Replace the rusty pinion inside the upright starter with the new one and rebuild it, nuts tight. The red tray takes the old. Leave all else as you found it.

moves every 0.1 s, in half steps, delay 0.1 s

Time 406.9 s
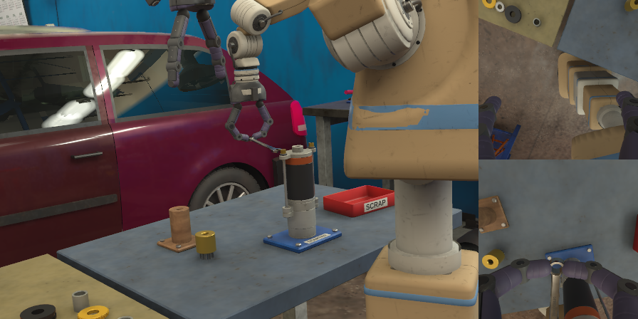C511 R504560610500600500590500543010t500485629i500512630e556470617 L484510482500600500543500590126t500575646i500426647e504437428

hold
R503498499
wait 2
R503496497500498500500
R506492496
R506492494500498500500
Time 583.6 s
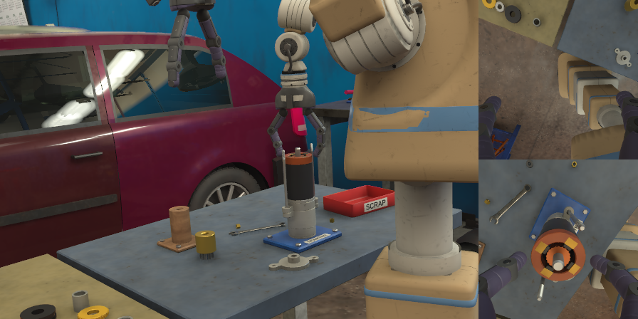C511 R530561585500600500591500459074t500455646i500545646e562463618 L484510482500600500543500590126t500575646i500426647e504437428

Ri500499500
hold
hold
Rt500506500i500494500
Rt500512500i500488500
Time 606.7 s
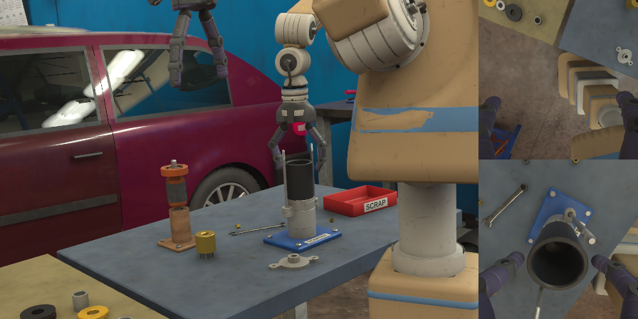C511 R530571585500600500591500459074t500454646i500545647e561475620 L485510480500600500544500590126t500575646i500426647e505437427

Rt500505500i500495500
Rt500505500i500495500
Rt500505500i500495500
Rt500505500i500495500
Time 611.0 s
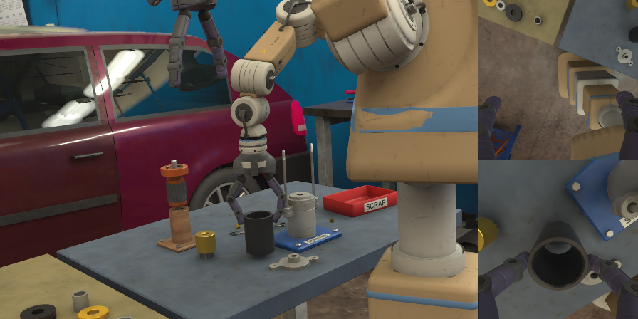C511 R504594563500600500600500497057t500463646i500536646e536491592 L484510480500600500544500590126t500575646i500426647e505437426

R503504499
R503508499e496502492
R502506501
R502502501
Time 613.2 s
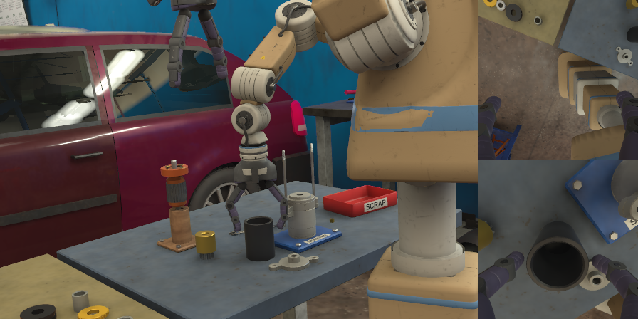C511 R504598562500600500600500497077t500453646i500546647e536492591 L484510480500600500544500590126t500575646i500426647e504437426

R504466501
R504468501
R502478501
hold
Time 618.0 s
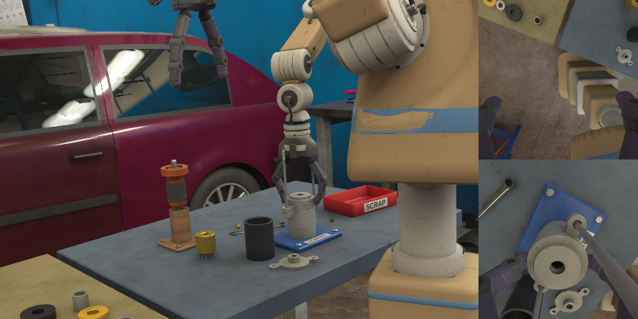C511 R530591585500600500591500459059t500461646i500537647e555488619 L485510480500600500544500590126t500575646i500426647e505438427

Rt500520496
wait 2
R503484499
R503466499
R503452499
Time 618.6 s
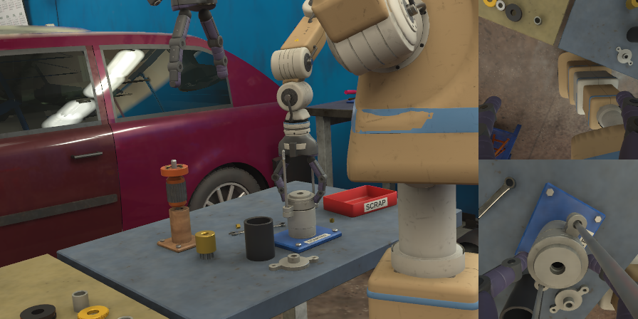C511 R530588585500600500591500459059t500461646i500537647e555486620 L485510480500600500544500590126t500575646i500426647e505438427

R503444499
R502440501
R501438498
R501438498
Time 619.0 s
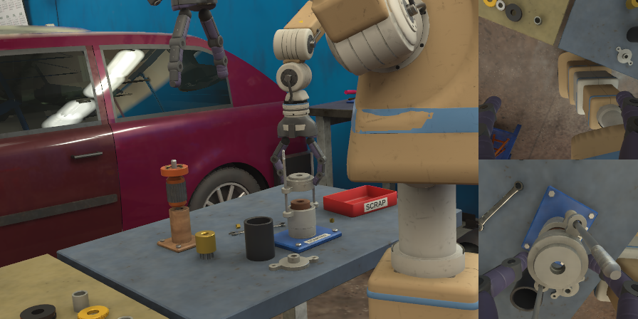C511 R530576585500600500591500459059t500461646i500537647e559478620 L485510480500600500544500590126t500575646i500426647e505438427

R503440499
R503438499
R503438499e517458493
R502438501e519458494
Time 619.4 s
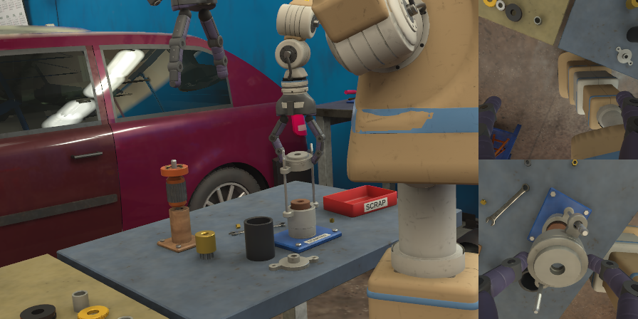C511 R530562585500600500591500459059t500461646i500537647e563469620 L485510480500600500544500590126t500575646i500426647e505437427

R502438501e521462495
R503440499e521468495
R502440501e520470492
R497448514e520474497
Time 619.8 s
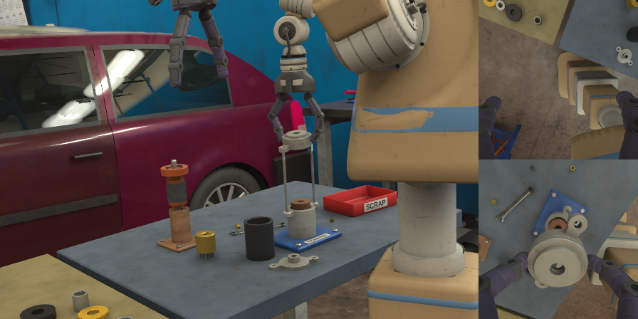C511 R530550585500600500591500459059t500461646i500537647e568462619 L485510480500600500544500590126t500575646i500426647e505437427

R488458528
R477480553
R469506574
R469538576
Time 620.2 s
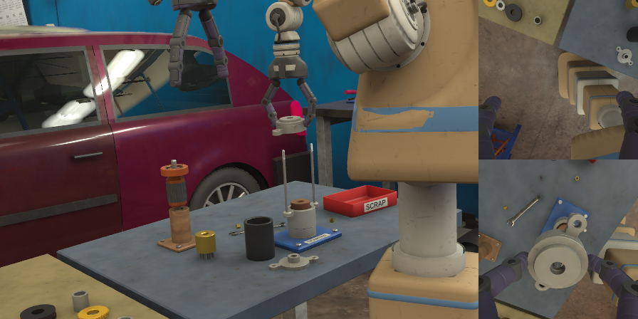C511 R525548596500600500591499459059t500461646i500537647e571461620 L485510480500600500544500590126t500575646i500426647e505437427

R472564566
R477580558
R481588548
R482590545
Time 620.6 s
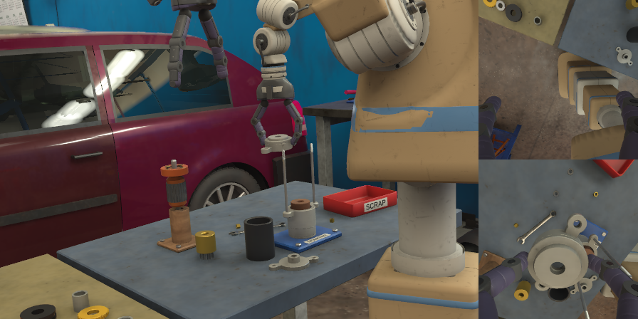C511 R520564609501600499591499459059t500461646i500537647e567472624 L485510480500600500544500590126t500575646i500426647e505437426

R482592545
R482592545e478578509
R482592545e477586505
R484594545e477578498
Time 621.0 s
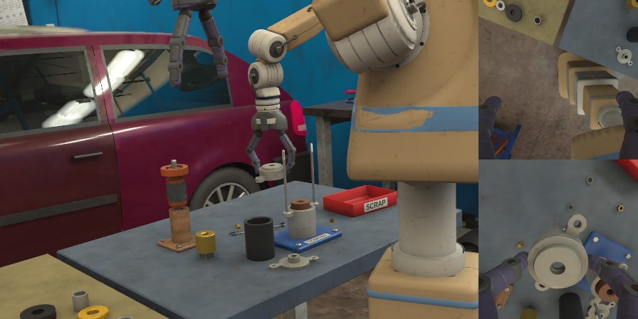C511 R515584619501600499591499459059t500461646i500537647e562487625 L485510480500600500544500590126t500575646i500426647e505437426

R482590545e475576487
R485582537e476572483
R488570528
R492554516
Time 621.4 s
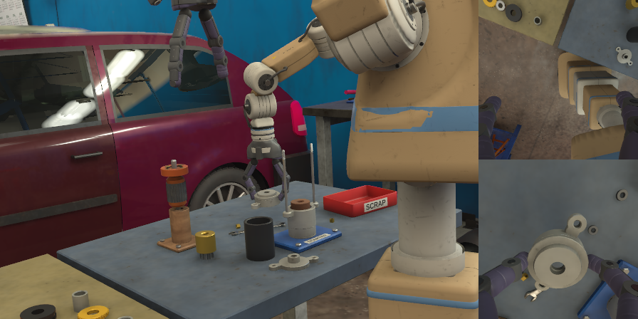C511 R512604628501600500591499459059t500461646i500537647e557502622 L485510480500600500544500590126t500575646i500426647e505437426

R495534507
R499516502
hold
hold
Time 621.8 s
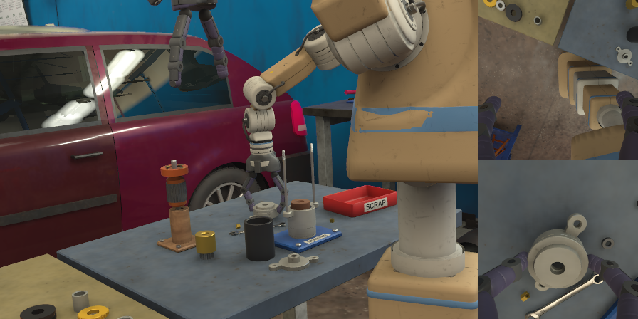C511 R511608629500600500591500459059t500461646i500537647e556506621 L485510480500600500544500590126t500575646i500426647e505437426

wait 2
R503502497
R503508497
R503510499
R503508499
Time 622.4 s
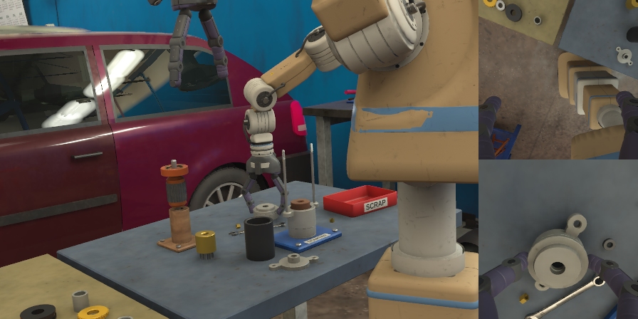C511 R511610629500600500591500459059t500461646i500537647e555507620 L485510480500600500544500590126t500575646i500426647e505437426

R501504498
R501502498
hold
hold
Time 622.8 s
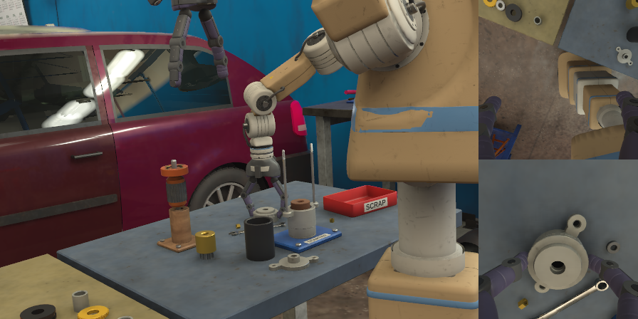C511 R511611629500600500591500459059t500461646i500537647e555508620 L485510480500600500544500590126t500575646i500426647e505437426

hold
R503500497t500510499i500485498
Rt500499500i500499500
Rt500498500i500502500
Rt500496500i500504500
Rt500492500i500509500
Rt500492500i500509500
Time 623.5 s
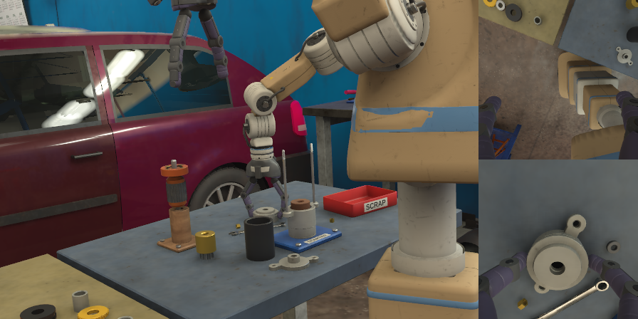C511 R511612629500600500591500459066t500458646i500541647e555509620 L485510480500600500544500590126t500575646i500426647e505437427

R503496499t500496500i500506500
Ri500502500
hold
hold
R503490499
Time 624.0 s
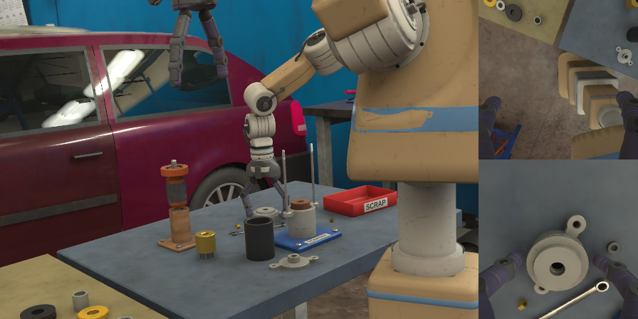C511 R511612629500600500591500459079t500452646i500548647e555509620 L485510480500600500544500590126t500575646i500426647e505437426

R503478499
R503470499
R503466497
R503472497
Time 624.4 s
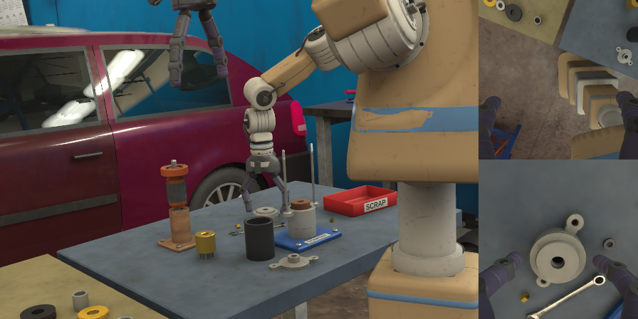C511 R511607629500600500591500459079t500452646i500548647e556505621 L485510480500600500544500590126t500575646i500426647e505437426

hold
hold
hold
R503482497t500511500i500489500
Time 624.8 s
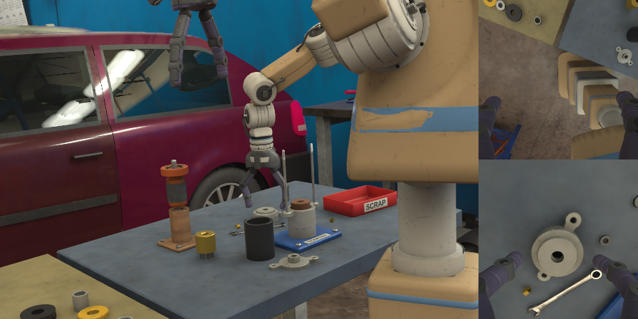C511 R511605629500600500591500459079t500452646i500548647e556504622 L485510480500600500544500590126t500575646i500426647e505437427

R504462495t500505500i500494500
R508436484i500497500
R515418469t500501500i500499500
R521406459t500508499i500489498
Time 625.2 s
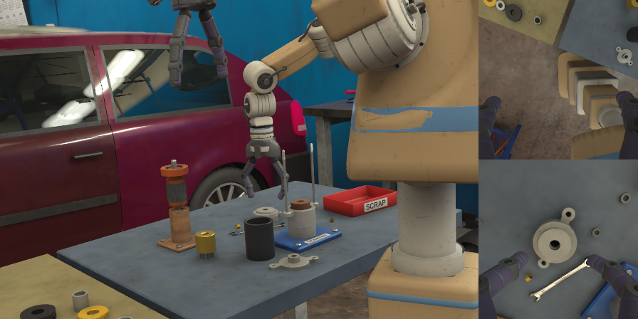C511 R512593626500600500591500459067t500458646i500541647e560496625 L485510480500600500544500590126t500575646i500426647e505437426

R523406453t500504500i500495500
R523406449t500505500i500493500
R523408447t500500501i500502501e512440496
R525406447e514428490
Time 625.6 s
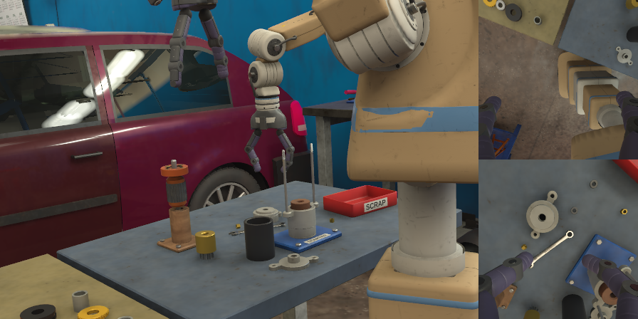C511 R517573615499600501591501459054t500464646i500534647e566483627 L485510480500600500544500590126t500575646i500426647e505437427

R525408447t500499500e512424483
R526408444e514426479
R528414440e513430475
R532434429e509442474
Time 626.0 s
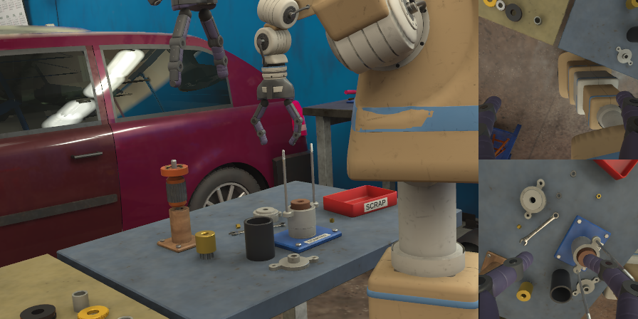C511 R523553602499600501591501459057t500463646i500537647e570467623 L485510480500600500544500590126t500575646i500426647e505437427

R534466421e499466478
R532518429e481502489
R526566445e465534498
R519592460e456558504
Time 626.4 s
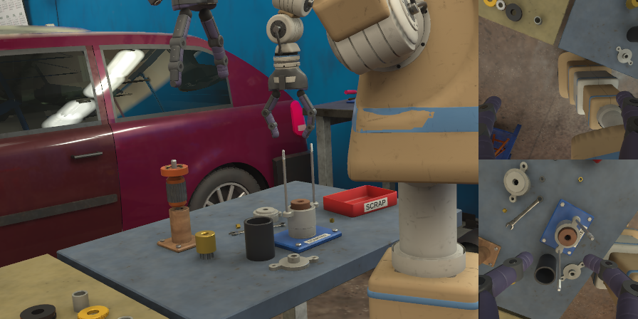C511 R528558590500600501591500459057t500463646i500537647e567466621 L485510480500600500544500590126t500575646i500426647e505437427

R515600469
R512598479
R510600484
R505584493
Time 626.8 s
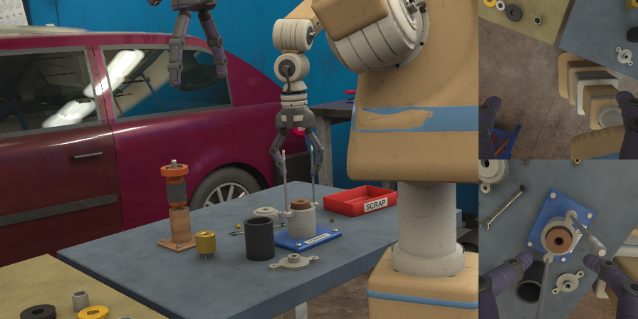C511 R530580585501600500591499459057t500463646i500537647e558481621 L485510480500600500544500590126t500575646i500426647e504437427

R503570497
R503550499
R503536499
R502516501
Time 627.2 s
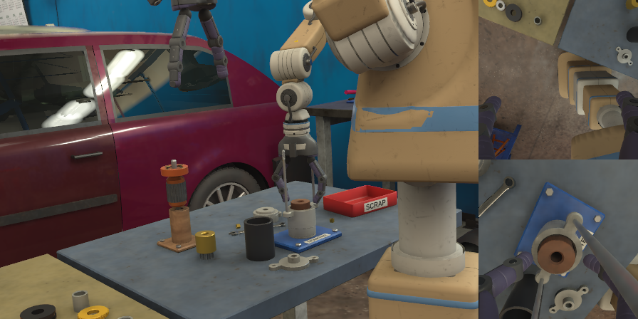C511 R530592585501600500591499459057t500463646i500537647e555491620 L485510480500600500544500590126t500575646i500426647e505437427

hold
hold
hold
Rt500505500i500495500
hold
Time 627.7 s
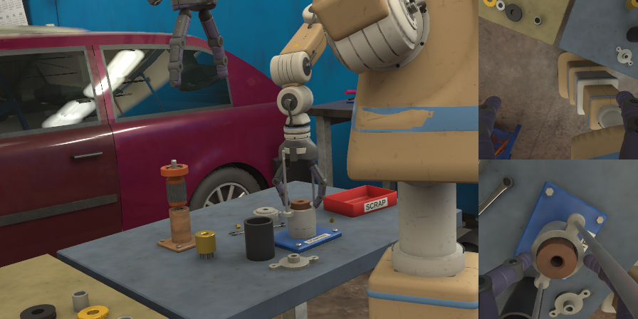C511 R530593585500600500591500459053t500465646i500535647e555491620 L485510480500600500544500590126t500575646i500426647e505437427

Rt500505500i500495500
Rt500505500i500494500
Rt500505500i500494500
Rt500502500i500496499
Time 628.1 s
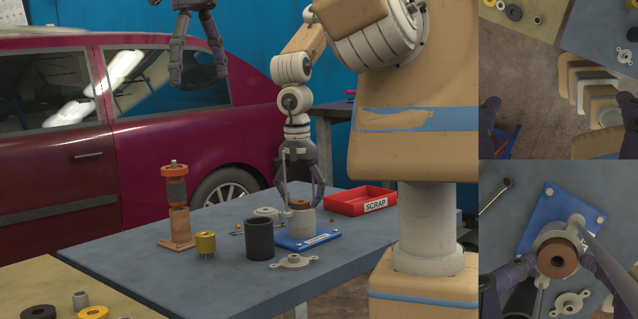C511 R530593585500600500591500459045t500470646i500532647e555491620 L485510480500600500544500590126t500575646i500426647e505437427

Rt500504499i500490498
hold
Rt500507498i500490498
Rt500509498i500490498
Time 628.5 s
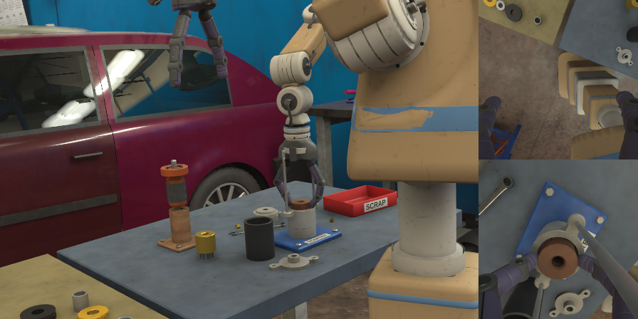C511 R530593585500600500591500459041t500470646i500528647e555491620 L485510480500600500544500590126t500575646i500426647e504437427

Rt500510498i500489497
Rt500510498i500487497
Rt500511497i500485496
hold
Rt500512497i500483495
R503490499t500513497i500481495
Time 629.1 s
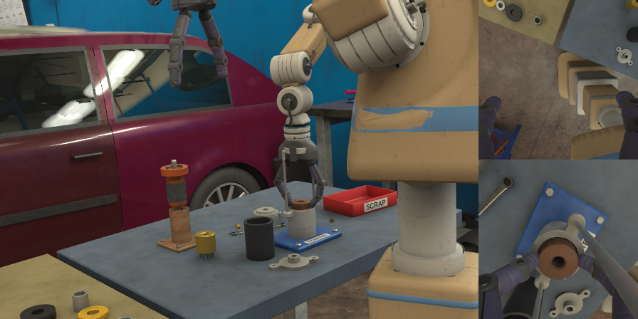C511 R530593585500600500591500459040t500472646i500528646e555491620 L485510480500600500544500590126t500575646i500426647e505437427

R503476499t500514496i500480494
R501462498t500515496i500479494
R501450498t500516495i500477492
R503444499e511458500
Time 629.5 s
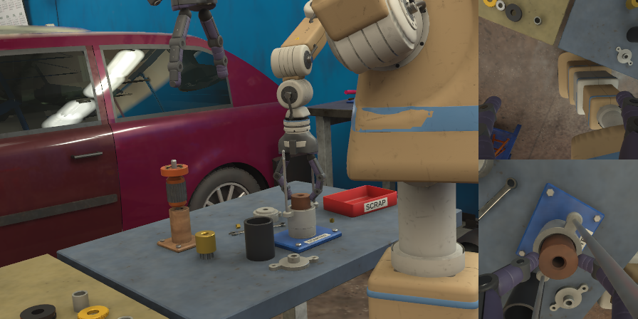C511 R530585585500600500591500459039t500472646i500528646e557487621 L485510480500600500544500590126t500575646i500426647e505437427

R503446499e510460497
R501446498e513462500
R501448498e513466500
R503448499e513468498
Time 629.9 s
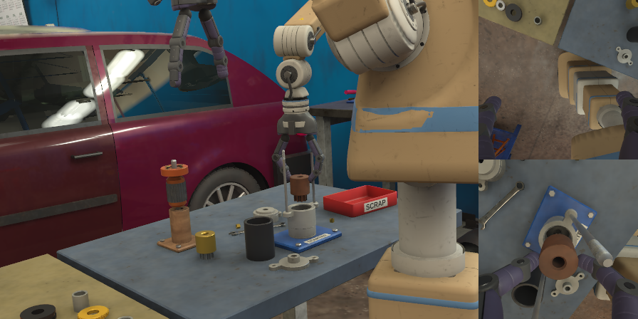C511 R530575585500600500591500459039t500472646i500528646e559478621 L485510480500600500544500590126t500575646i500426647e505437427

R502446501e515468499
R504436501e520462498
R506418502e529450497
R506402502e536442496
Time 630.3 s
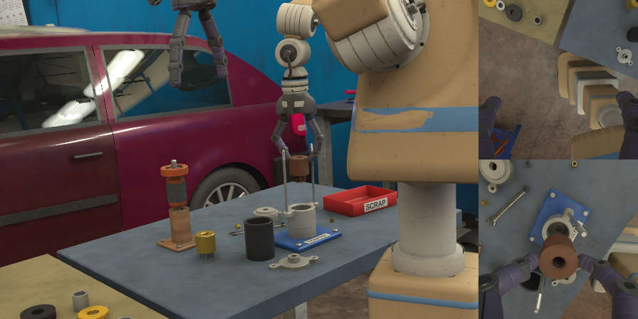C511 R531562585500600500591500459039t500472646i500528646e564469621 L485510480500600500544500590126t500575646i500426647e505437427

R506394502e539438491
R515398516e555434490
R534410535e574444501
R553444555e585464513
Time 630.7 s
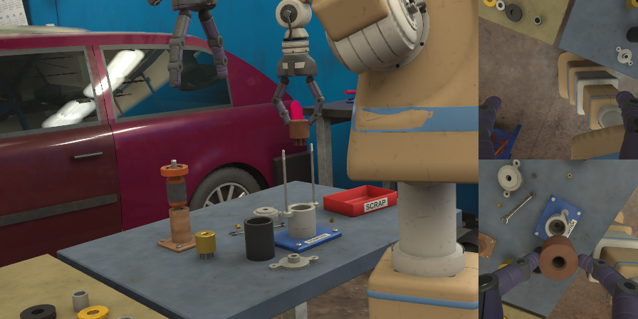C511 R536540591500600500591500459039t500472646i500528646e577456620 L485510480500600500544500590126t500575646i500426647e505437427

R564484571e584494528
R566518577e577524540
R564544571e563546544
R559560566e555556543
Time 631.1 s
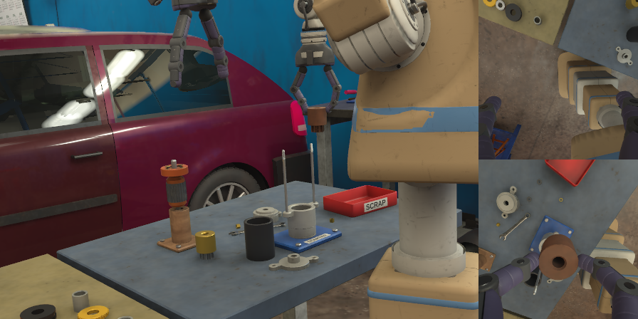C511 R549545606500600499591500459039t500472646i500528646e595460628 L485510481500600500544500590126t500575646i500426647e505438427

R555568560e550560539
R554572557
R554570557
R554568557
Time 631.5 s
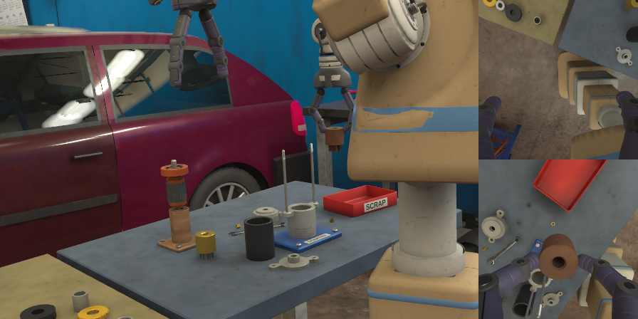C511 R559559618500600499591500459039t500472646i500528646e607474636 L485510481500600500544500590126t500575646i500426647e505437427

R556572558
R554570557
R553570559e558576504
R549566553e549566498
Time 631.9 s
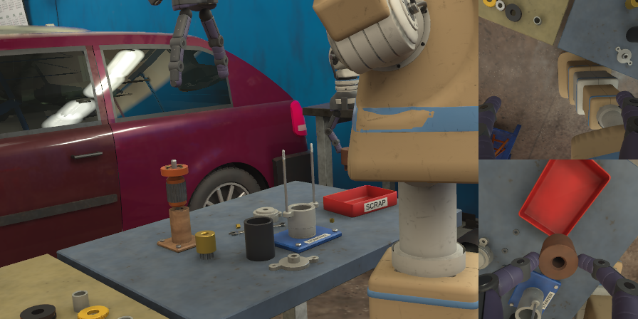C511 R572578632500600499591499459039t500472646i500528646e620491638 L485510481500600500544500590126t500575646i500426647e505437427

R545560548e538546494
R532550535e523528495
R520536520e511516500
R509520510e502506501
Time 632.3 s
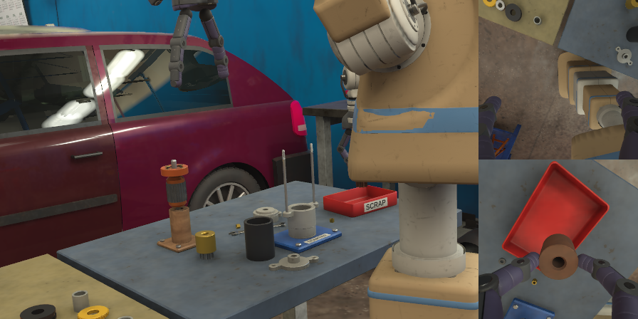C511 R578589639500600499591499459039t500472646i500528646e626498636 L485510481500600500544500590126t500575646i500426647e505438427

R504506501e500502500
hold
hold
R501494498
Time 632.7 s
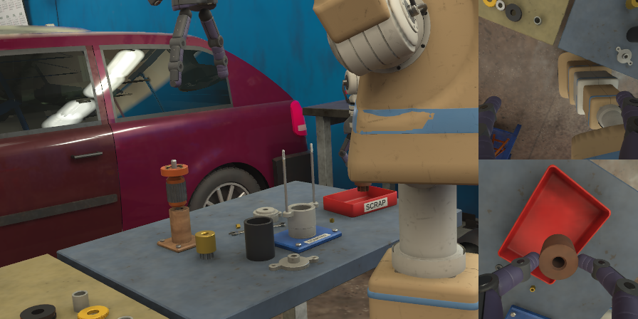C511 R578589639500600500591500459039t500472646i500528646e626499636 L485510481500600500544500590126t500575646i500426647e505438427

hold
hold
R499494496
hold
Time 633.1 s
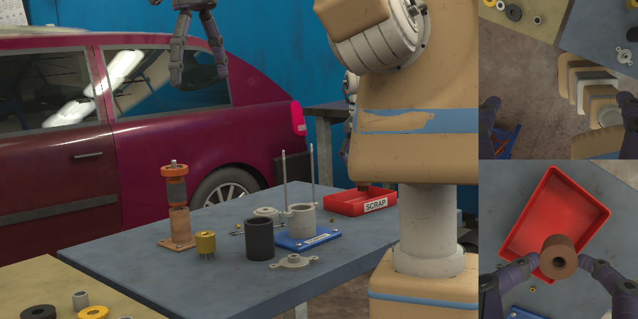C511 R578589639500600500591500459039t500472646i500528646e626498636 L485510481500600500544500590126t500575646i500426647e505438427

hold
hold
R504502506e495488502 Le491492501
R507512515
